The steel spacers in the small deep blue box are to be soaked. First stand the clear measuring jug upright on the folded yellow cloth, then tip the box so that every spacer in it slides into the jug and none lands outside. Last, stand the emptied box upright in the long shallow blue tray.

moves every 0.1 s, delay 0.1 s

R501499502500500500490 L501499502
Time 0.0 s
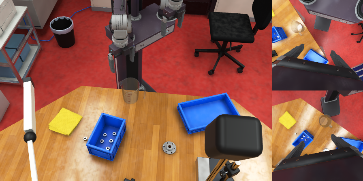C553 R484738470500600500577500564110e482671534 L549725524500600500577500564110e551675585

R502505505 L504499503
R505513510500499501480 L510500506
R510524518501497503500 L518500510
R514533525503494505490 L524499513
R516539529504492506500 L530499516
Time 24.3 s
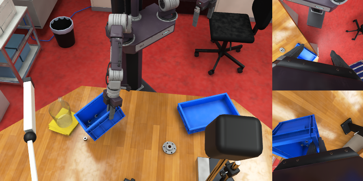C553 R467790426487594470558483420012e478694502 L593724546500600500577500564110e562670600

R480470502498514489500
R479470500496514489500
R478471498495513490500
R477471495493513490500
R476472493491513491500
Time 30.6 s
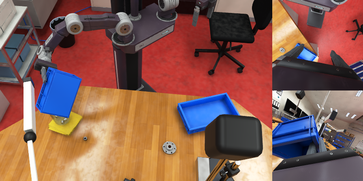C553 R389751451532487406423439482012e415721533 L593724546500600500577500564110e563670600

hold
R512499499498497502500
R523499496496494505500
R534500493494492507500
R543500492492490508500
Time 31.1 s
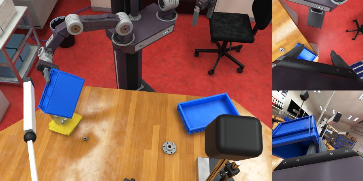C553 R395751450538485408427434481012e416721532 L593724546500600500577500564110e563670600

R548501493490489510500
R551501495489488511500
R552502496489488511500
R552503497489488510500
R552504499489488510500
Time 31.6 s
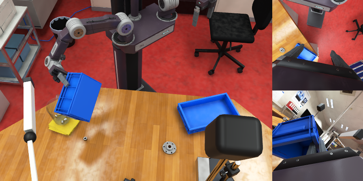C553 R420752447558479421446418482012e419721524 L593724546500600500577500564110e563670600

R552505500489488511500
R551507500489488511500
R551507501489488511500
R550507502489488511500
R549507503490488512500
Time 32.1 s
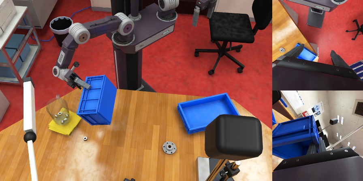C553 R447756447577479440467406491012e425722515 L593724546500600500577500564110e563670600

R548508503490488511500
R548508504489488511500
R547508504489488511500
R545508504489488511500
R545507505488488510500
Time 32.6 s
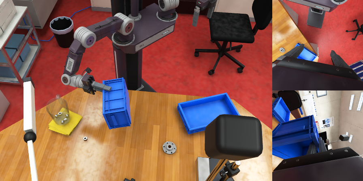C553 R472761448592487462488401505012e435721506 L593724546500600500577500564110e563670600

R544507505488488510500
R544507505488489510500
R544507506488489509500
R544508507488488509500
R543508507488488509500
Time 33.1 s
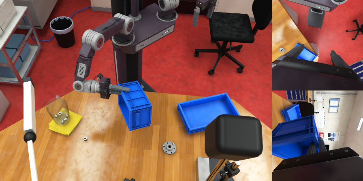C553 R496766451599499485502403526012e447718498 L593724546500600500577500564110e563670600

R542508507488488509500
R542509507488489509500
R542510508488489509500
R541510509488488509500
R540510509487488509500
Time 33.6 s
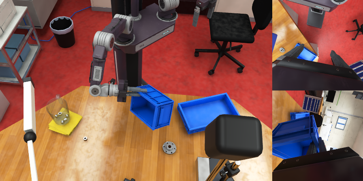C553 R519772454599515506510413548012e461715493 L593724546500600500577500564110e562670600

R540510508487489509500
R540510508487489509500
R539509509487489509500
R538509509487489508500
R538509509487490508500
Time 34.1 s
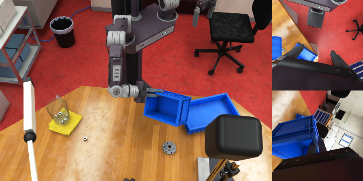C553 R540779458591535521512428569012e477712491 L593725546500600500577500564110e562670600

R538509509487490508500
R538508509487489508500
R538508510486489508500
R538509510486490508500
R537509511486490508500
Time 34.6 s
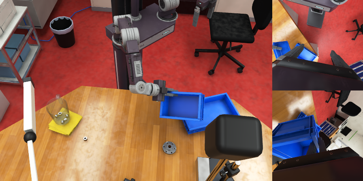C553 R561785463579555528506449586012e494709494 L593725546500600500577500564110e562670600

R537510511486489507500
R537511512486489507500
R537513513486490507500
R536514514485490507500
R535515514485489506500
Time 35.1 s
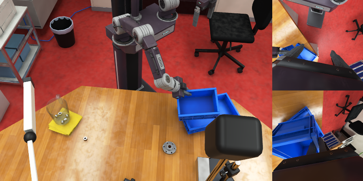C553 R581792469563573526493472596012e510710499 L593725546500600500577500564110e562670600

R534516515486489506500
R533517514486490505500
R529515513487491504500
R524512512489493503500
R518508509492495501500
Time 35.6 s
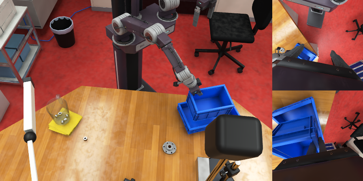C553 R599802477550585517477494597012e525715507 L594725546500600500577500564110e562670600

R512505506494496500500
R506501503496498500500
hold
hold
hold
hold
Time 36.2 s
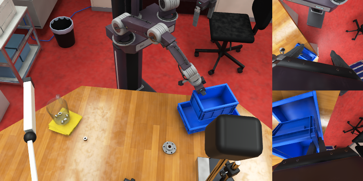C553 R603804479548587513472500596012e529717510 L594725546500600500577500564110e562670600

hold
R498498501
R497498501
hold
R499498500
hold
R500499500
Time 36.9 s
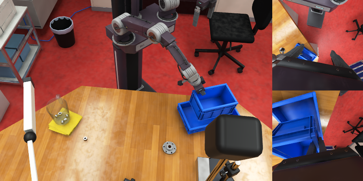C553 R603804479548587514472500596012e529716510 L594725546500600500577500564110e562670600

R500507501
R499518501
R499528500
R499532499
R499531500
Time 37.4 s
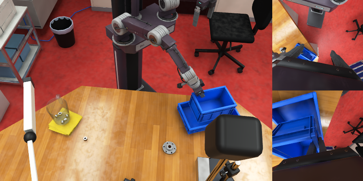C553 R603814479548587514472500596012e531724509 L594724546500600500577500564110e562670600

R499526500
R500519501
R500512501
R499505500
R498501501
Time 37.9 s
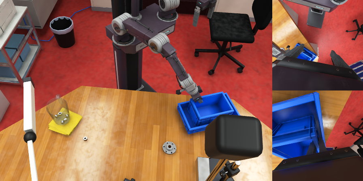C553 R603825479548587513472501596012e531732508 L594725546500600500577500564110e562670600

hold
hold
R499500501501500501522
R499499501
R499498502
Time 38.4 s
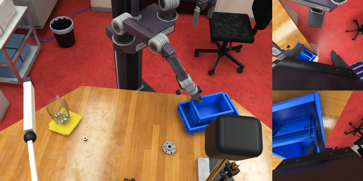C553 R603825479548587513472501596013e531732508 L593724546500600500577500564110e562670600

R499496501
R497490500
R494482500
R491472500
R490464499500500500523
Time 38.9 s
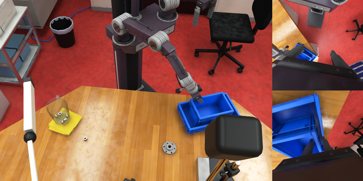C553 R601820479548587514473500596034e531728508 L594725546500600500577500564110e562670600

R489461498
R489461499500499500540
R490465499500499500523
R492471499
R494479500
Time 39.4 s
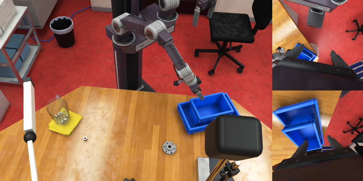C553 R596800477548587513472501596080e525710509 L593724546500600500577500564110e562670600

R496486500
R498493500
R499497501
hold
hold
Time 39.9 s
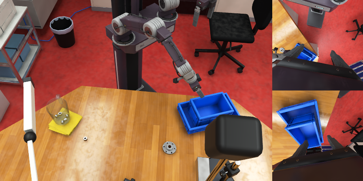C553 R595796477548587514472500596080e524708510 L594725546500600500577500564110e562670600

hold
hold
hold
hold
hold
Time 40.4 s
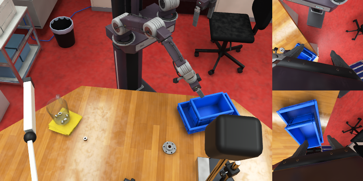C553 R595796477548587514472500596080e524708510 L593724546500600500577500564110e562670600

hold
hold
hold
hold
hold
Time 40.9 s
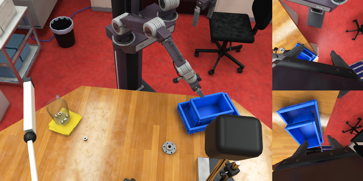C553 R595796477548587514472500596080e524708510 L593724546500600500577500564110e562670600

done
